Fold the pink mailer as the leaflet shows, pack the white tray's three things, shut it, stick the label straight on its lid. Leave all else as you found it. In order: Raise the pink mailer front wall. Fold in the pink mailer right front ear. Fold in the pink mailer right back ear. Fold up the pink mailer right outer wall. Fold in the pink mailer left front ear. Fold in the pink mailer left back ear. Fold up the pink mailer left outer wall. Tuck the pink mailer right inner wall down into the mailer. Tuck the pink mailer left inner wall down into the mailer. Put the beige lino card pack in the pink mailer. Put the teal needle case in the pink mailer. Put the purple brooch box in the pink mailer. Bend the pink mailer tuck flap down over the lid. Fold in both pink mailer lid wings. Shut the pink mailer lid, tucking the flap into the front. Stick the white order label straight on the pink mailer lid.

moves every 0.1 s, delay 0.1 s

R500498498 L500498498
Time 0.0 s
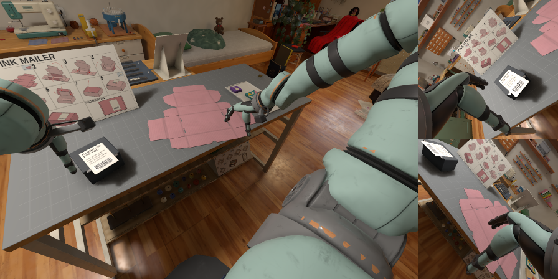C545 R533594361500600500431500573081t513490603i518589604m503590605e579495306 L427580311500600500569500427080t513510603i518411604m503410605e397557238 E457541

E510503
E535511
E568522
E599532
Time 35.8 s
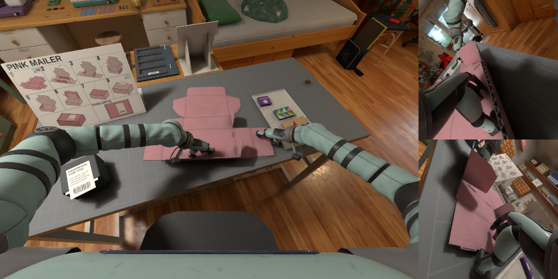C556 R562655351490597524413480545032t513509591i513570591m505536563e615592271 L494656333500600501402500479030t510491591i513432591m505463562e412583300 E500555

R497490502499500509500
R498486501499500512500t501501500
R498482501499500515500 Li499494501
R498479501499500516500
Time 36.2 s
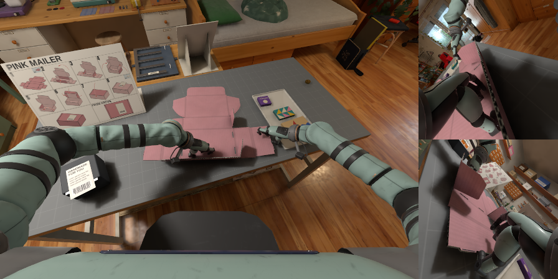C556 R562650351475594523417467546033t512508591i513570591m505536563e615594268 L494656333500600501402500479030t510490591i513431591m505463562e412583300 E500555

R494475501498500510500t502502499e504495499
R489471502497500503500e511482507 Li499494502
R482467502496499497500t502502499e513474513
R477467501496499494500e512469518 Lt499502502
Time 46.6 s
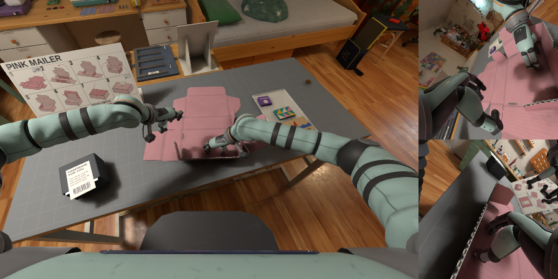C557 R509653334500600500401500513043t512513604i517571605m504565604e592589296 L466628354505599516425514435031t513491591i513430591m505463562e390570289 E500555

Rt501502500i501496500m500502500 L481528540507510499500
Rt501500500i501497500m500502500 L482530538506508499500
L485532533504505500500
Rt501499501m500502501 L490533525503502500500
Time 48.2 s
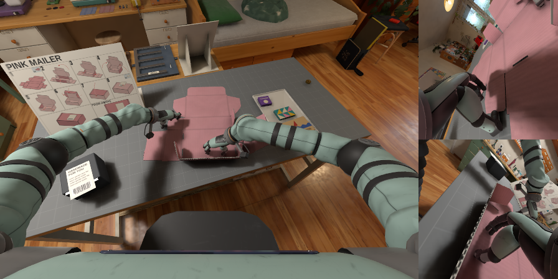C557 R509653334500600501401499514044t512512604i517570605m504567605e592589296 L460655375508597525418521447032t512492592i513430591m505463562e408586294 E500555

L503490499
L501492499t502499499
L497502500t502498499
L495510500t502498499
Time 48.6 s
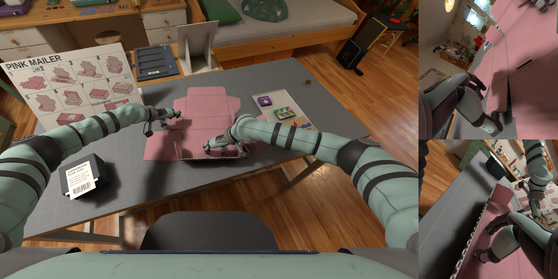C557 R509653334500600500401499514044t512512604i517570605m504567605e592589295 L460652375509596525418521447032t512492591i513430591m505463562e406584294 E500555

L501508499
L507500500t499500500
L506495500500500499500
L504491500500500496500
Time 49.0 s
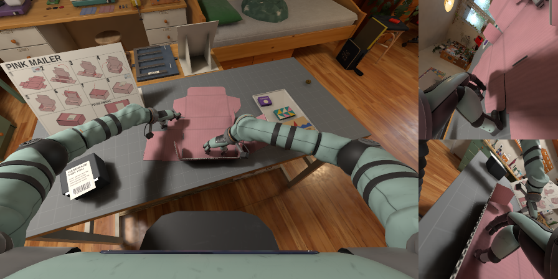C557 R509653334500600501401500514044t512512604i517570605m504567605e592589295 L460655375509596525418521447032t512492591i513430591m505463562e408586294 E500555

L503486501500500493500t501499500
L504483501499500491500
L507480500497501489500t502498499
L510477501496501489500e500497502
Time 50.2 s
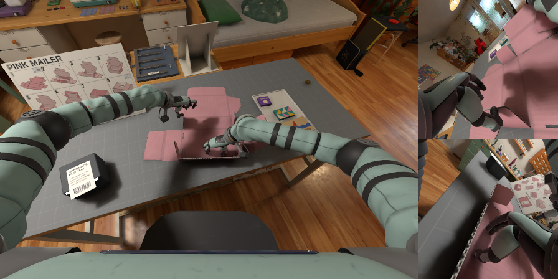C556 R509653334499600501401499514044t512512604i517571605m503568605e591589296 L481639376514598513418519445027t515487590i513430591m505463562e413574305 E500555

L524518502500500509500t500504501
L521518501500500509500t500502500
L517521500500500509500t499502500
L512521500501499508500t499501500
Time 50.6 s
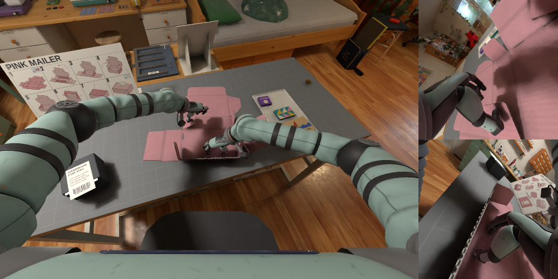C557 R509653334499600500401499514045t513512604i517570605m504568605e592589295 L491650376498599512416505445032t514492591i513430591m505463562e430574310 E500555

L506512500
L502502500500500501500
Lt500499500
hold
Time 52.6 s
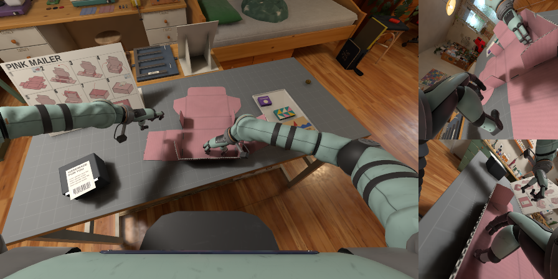C557 R509653334500600500401499514045t513512604i517570605m504567605e592589295 L444637353508597524417520448031t512491591i513430591m505463562e383560284 E500555

L478540477501500499500
L487534486
L495526493
L500518498
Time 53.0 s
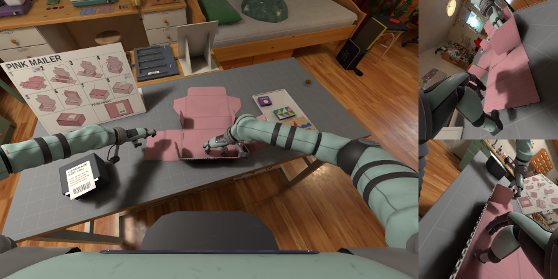C557 R509653334500600501401499514045t513512604i517570605m504567605e592589296 L437651346509596525417521448031t512491591i513430591m505463562e381572274 E500555

L502511500
L503505500
L504501500
L506501500t501501500
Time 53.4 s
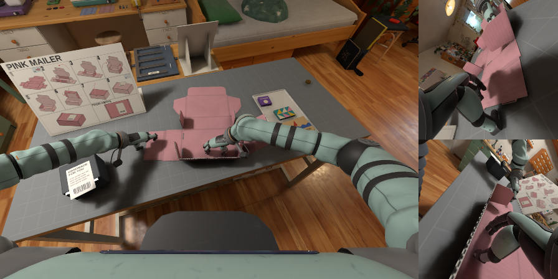C557 R509653334500600501401499514044t512512604i517570605m504567605e592589296 L438655346509596525417521448031t512490591i513430591m505463562e382578273 E500555

L508501500
L510501500
L509500500
L506497500t503501500
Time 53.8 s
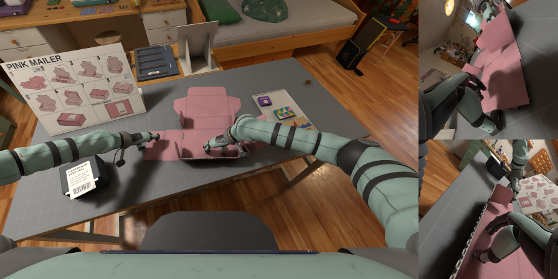C557 R509653334500600501401499514044t512512604i517570605m503567605e592589296 L440655346509596525417521448032t511491591i513430591m505463562e383576276 E500555

L504493500e499490506
L503489500e498487506
L501492499t503499500
L497502499t503499500
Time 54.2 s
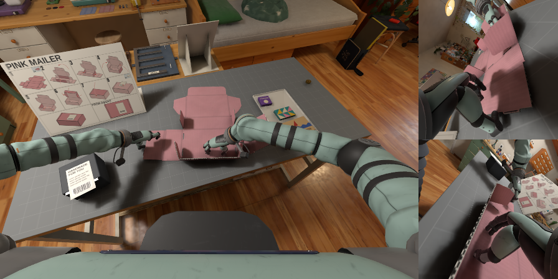C557 R509653334500600500401499514045t513511604i517570605m504567605e592589295 L441653346509596525417521448033t512492591i513430591m505463562e382572277 E500555

L495509499t503499500
L502507500t501499500
L508501501500500500500t499500500
L507498500500500497500t499500500
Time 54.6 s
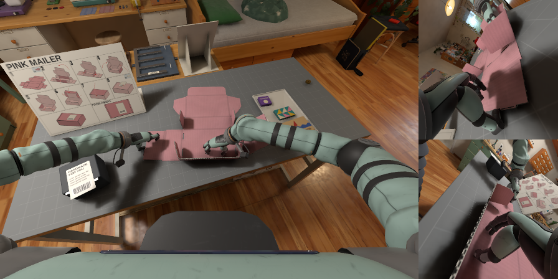C557 R509653334500600501401500514044t512512604i517570605m503567605e592589296 L440655346509596525417521448032t513491591i513430591m505463562e383576276 E500555

L504494500500500493500
L502489500500500490500
L502484500501500488500
L502481500501500484500t501498499
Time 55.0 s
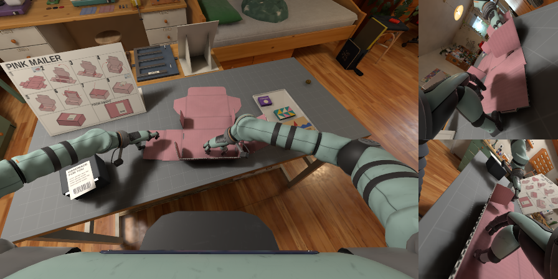C557 R509653334500600500401500514045t513511604i517570605m504567605e592589296 L441652346520595524420530448033t512492591i513430591m505463562e383581270 E500555

L503478501500500484500
L507473501499500491500
L513469501497501499500
L519466502496501504500t501499500e490461522
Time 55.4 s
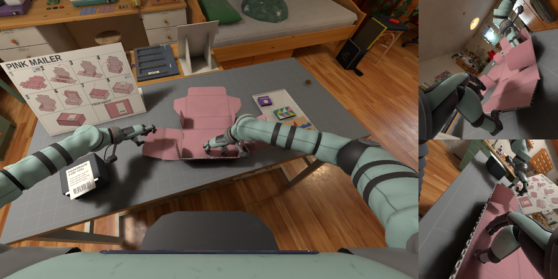C557 R509653334500600501401500514045t513511604i517570605m504567605e592589296 L443642346535591523426542448031t512491591i513430591m505463562e383586264 E500555

L524466502496501507500e493450531
L529469502495501509500e501441540
L532472502495501511500e511434546
L532477501496501511500e519444542
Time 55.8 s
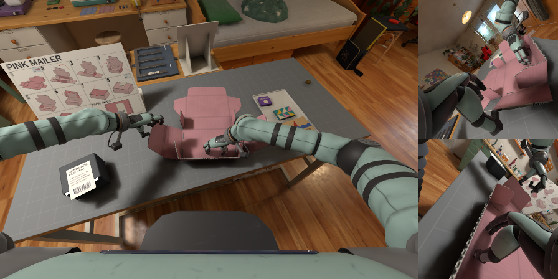C557 R509653334500600501401500514045t513511604i517570605m504567605e592589296 L453629347524596517421530446031t513491591i513430591m505463562e380565277 E500555

L532481500497500511500e519471529
L536485500498500512500
L539489502499499512500
L541494502500499511500
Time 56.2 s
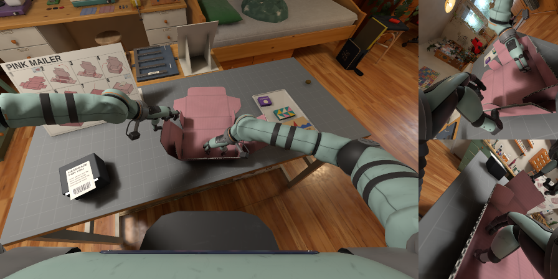C557 R509653334500600501401500514045t513512604i517570605m504567605e592589296 L469621347505599513417511446031t513490591i513430591m505463562e390552294 E500555

L542497502500500510500t501500500
L541503502500500510500
L538507501500500509500
L525505500500500506500t500501500
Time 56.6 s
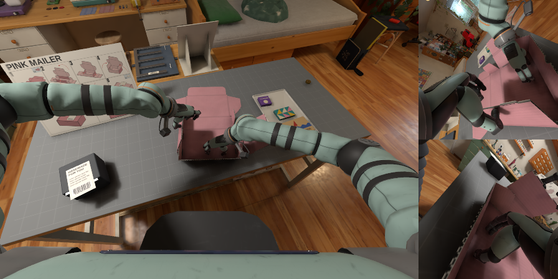C557 R509653334500600500401499514045t513512604i517570605m504567605e592589295 L484622348492599512416500445031t513490591i513430591m505463562e401554303 E500555

hold
hold
hold
hold
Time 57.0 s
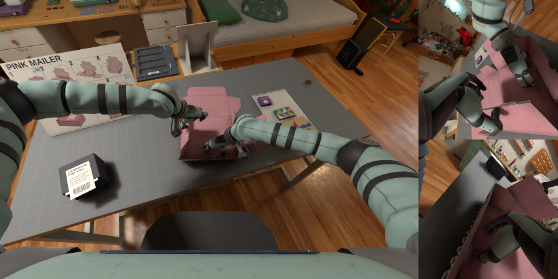C557 R509653334500600500401499514045t513512604i517570605m504567605e592589295 L488623348488599512416497445032t513491591i513430591m505463562e408556307 E500555

hold
hold
L501500500
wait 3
Lt501501503i500498504m500500503
Lt501505508i501492510m499498516
Lt500511512i503485512m498482535
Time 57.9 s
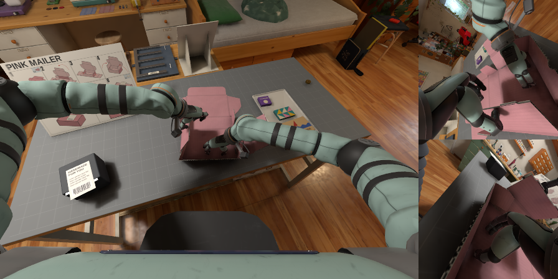C557 R509653334500600500401499514045t513512604i517570605m504567605e592589295 L488623348488599512416497445034t513493593i512429594m505463564e408556307 E500555

Lt500515509i504485507m499460538
Lt498512504i504493503m499457524
Lt500507501i503496501
Lt502503500m500481500
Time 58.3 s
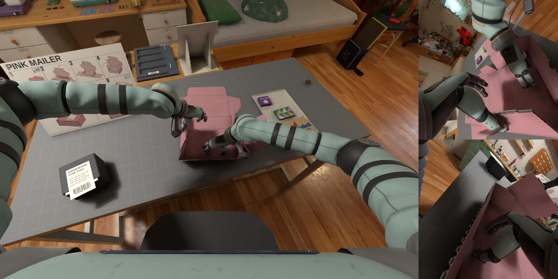C557 R509653334500600500401499514045t513512604i517570605m504567605e592589295 L488623348488599512416497445075t512508603i516412604m503430605e408556307 E500555

hold
hold
L498485501499501499500t501499500i500505501m500508500
L496472502499503499500i500510500m500512500
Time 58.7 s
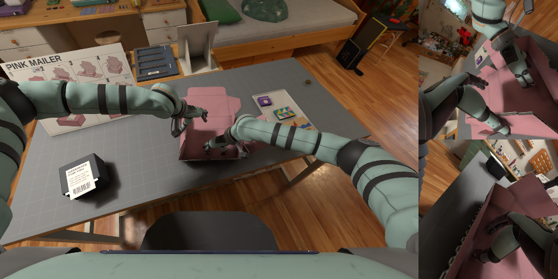C557 R509653334500600500401499514045t513512604i517570605m504567605e592589295 L488623348489599512416497446080t513511603i518413605m503411605e407554306 E500555

L494471504498504499500i500510500m500512500
L492476508497504498500i500507499m500512500
L491487514497504498500i500508499m500512500
L489500519497504498500i500511500m500512500
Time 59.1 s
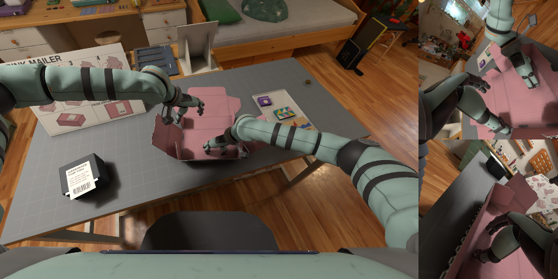C557 R509653334500600501401499514045t513512604i517570605m504568605e592589296 L485611351492599510413498451071t513510603i518425605m503428605e404547306 E500555

L486513527497506497500i500512500m500511500
L483524534496508497500i500511500m500505500
L481531539495508497500i500505500m500504500
L481533540496507497500t500490502
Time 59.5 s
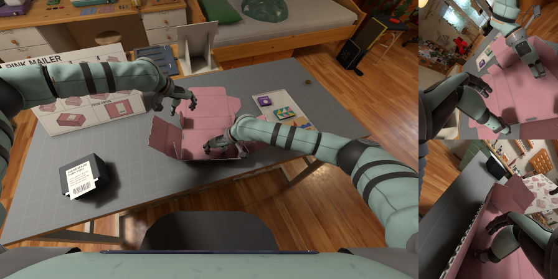C557 R509653334500600500401499514045t513512604i517570605m504568605e592589296 L478619364497600504408499460058t513510603i518439605m503439605e408557307 E500555

L484529534498505498500t500475503i500509498m500506498
L488523524499502499500t500491501i500502500m500501500
L494519512t500494499
L499517503t500494499
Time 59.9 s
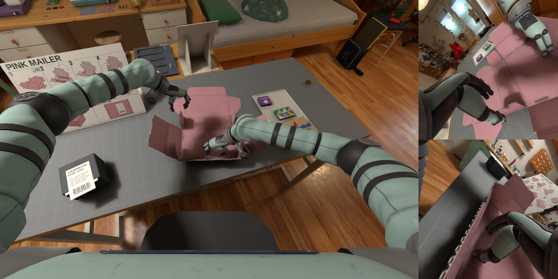C557 R509653333499600500401499514045t513512604i517570605m504567605e592589295 L472631376501600499406501466039t513495605i518444605m503443605e419568308 E500555

L500516500t500490499
L500516500t500487500
L501515500t500487499i500508498m500504499
L500514500t502473493i499518494m500509497
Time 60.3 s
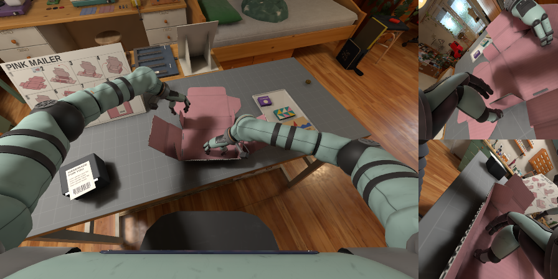C557 R509653334500600500401499514045t513512604i517570605m504567605e592589295 L472638377500600500406500466032t513486604i518442605m503442605e422572308 E500555

L500509499t500498500i500498500m500499500
hold
hold
hold
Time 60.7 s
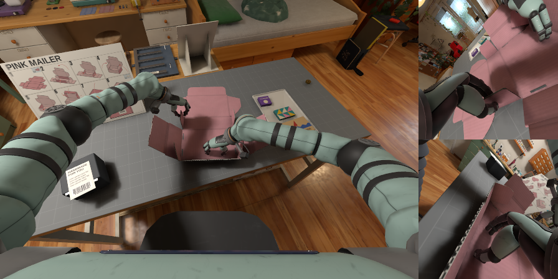C557 R509653333500600500401499514045t513512604i517570605m504567605e592589295 L472642377500600500406500466018t513475603i517446604m503443605e423574308 E500555

hold
hold
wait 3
Lt500495500i500504500m500505500
hold
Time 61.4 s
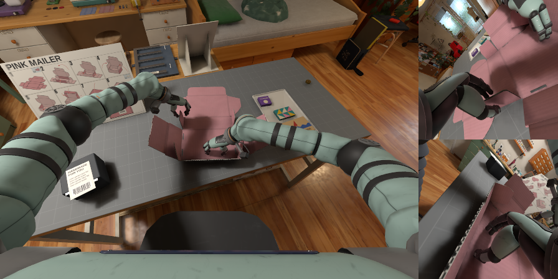C557 R509653334500600500401499514045t513512604i517570605m504567605e592589295 L472642377500600500406500465025t513480604i518442605m503442605e423574308 E500555

Lt500495500m500505500
Lt500496500i500504500m500505500
Lt500496500m500505500
Lt500496500i500504500m500505500
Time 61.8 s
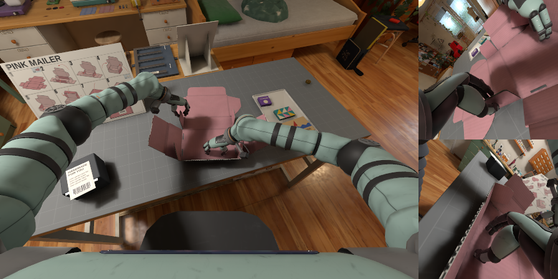C557 R509653334500600500401499514045t513512604i517570605m504567605e592589295 L472642377500600500406500465014t513474604i518446605m503448605e423574308 E500555

Lt499496500i500504500m500505500
Lt499496500i500504500m500505500
Lt500496500i500504500m500505500
Lt500501500i500504500m500500499
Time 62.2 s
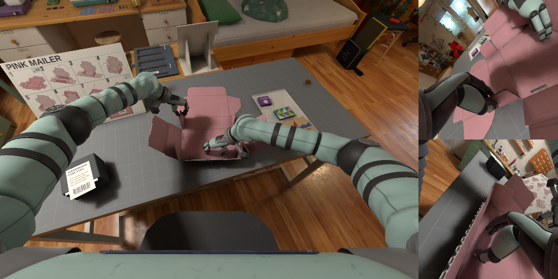C557 R509653334500600500401499514045t513512604i517570605m504567605e592589295 L472642377500600500406500466005t512470605i518452605m503453606e423574308 E500555

Li500504500m500499499
L500499500i500505500
Lt501493498i500502499m500503499
Lt501486496i499505497m500506498
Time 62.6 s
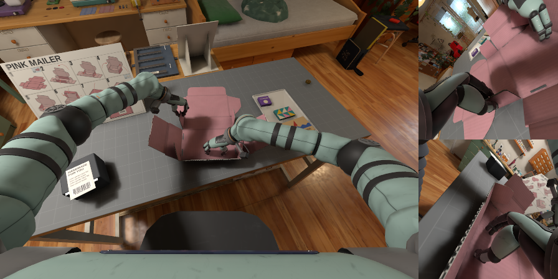C557 R509653334500600500401499514045t513512604i517570605m504567605e592589295 L472642377500600500406500466004t513471605i518456605m503453605e423574308 E500555

Lt502480492i499508495m501508497
Lt502480492i499509495m501508496
Lm501509496
hold
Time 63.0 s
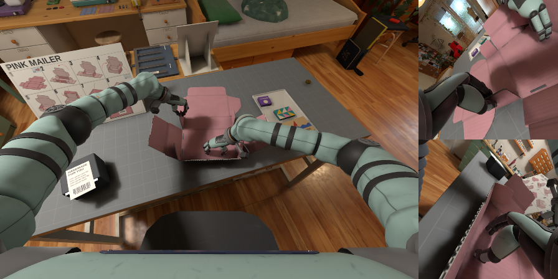C557 R509653334500600500401499514045t513512604i517570605m504567605e592589295 L472642377500600500406500466000t512467604i516458604m504454605e423574308 E500555

hold
L501495494503503500500
L501492488506506500500
L500491484508507501500e474492493
L500491480508508501500e474491493
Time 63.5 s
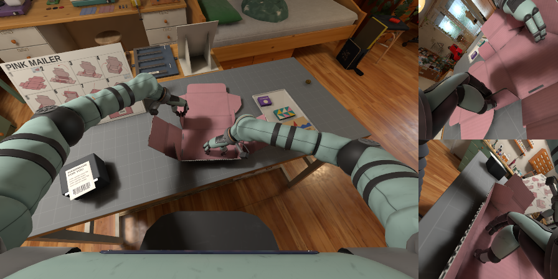C557 R509653333499600500401499513045t513512604i518570605m504567605e592589295 L472640374500600507404502471000t511467604i516457604m504454605e415572305 E500555

L501493478508508501500
L502497478508508501500
L502499478507508502500
L502502478507508502500
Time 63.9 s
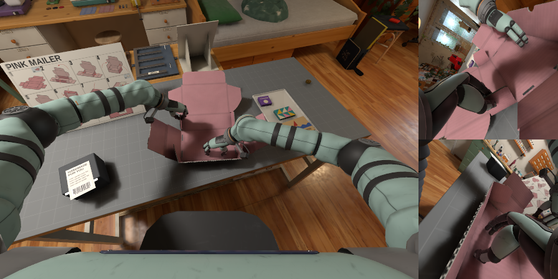C557 R509653333499600500401499513045t513511604i519570605m504568605e592589295 L472638367499598519402503482000t511467604i516457604m504455605e408570303 E500555

L502506478507507502500t505483493
L501510479507506502500
L501514481507503501500
L501518483507501501500
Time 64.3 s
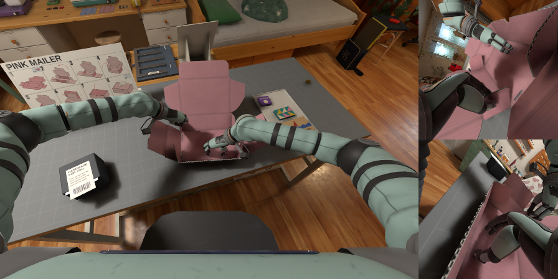C557 R509653333499600500401499513045t512512604i519570605m504568605e592589296 L472639358499594533400502493000t511467604i516456604m504456604e400570298 E500555

L500520486506501501500
L500521490506500500500
L499516496
hold
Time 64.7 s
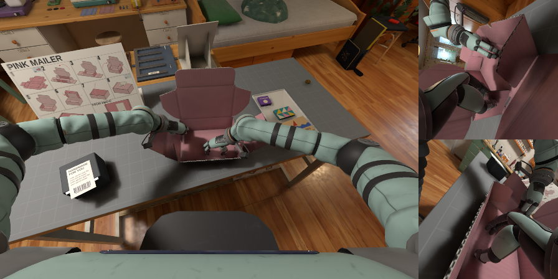C556 R509653334499600501401499513045t512512604i518570605m503568605e591589297 L473645352499590543400502493000t513466604i516456604m504456604e397575295 E500555

hold
hold
L499503507
L499501509500500501500
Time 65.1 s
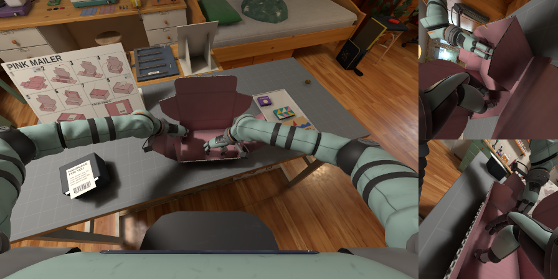C556 R509653334499600501401499513045t512512604i518570605m503568605e591589297 L473645352499590543400503493000t513466604i516456604m504456604e397575295 E500555

L498502507
L498504505
hold
hold
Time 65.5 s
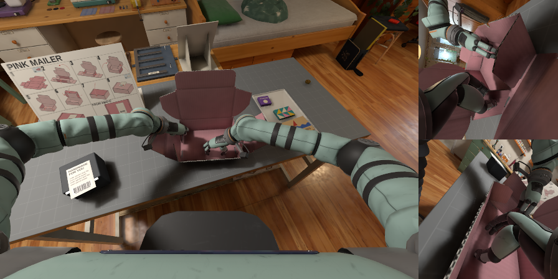C556 R509653334499600501401499513045t512512604i518570605m503568605e591589297 L473644353499590543400502494000t513466604i516456604m504456604e397574295 E500555

R503495501i499499500
R502479501t501495501i499502501m500504501
R500459502t501491501i500507500m500508500
R501448500t500488500i500510500m500511500
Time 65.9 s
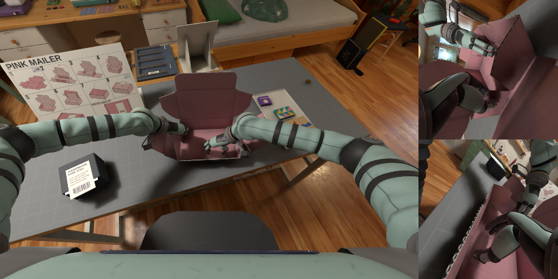C557 R509649333500600500401500513048t512510604i518570605m503570606e593587296 L472645353499590543400502493000t513466604i516456604m504456604e397574294 E500555

R504449497501505501500t500491500
R509456496501510502500
R517466497501512502500
R527477497501514502500i500501500
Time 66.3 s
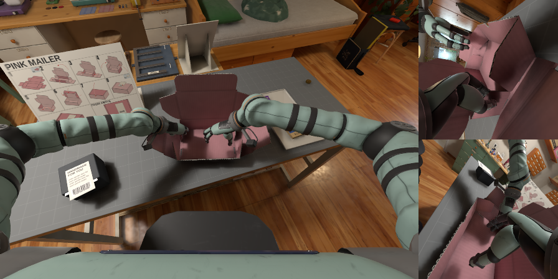C557 R511628333499600502402499521069t513498605i518580605m503580606e601576298 L472645353499590543400502493000t512466604i516456604m504456604e398574293 E500555

R540486495502519504500
R551493494503525505500
R558496493504529505500e541499450
R562496493504531505500e538497444
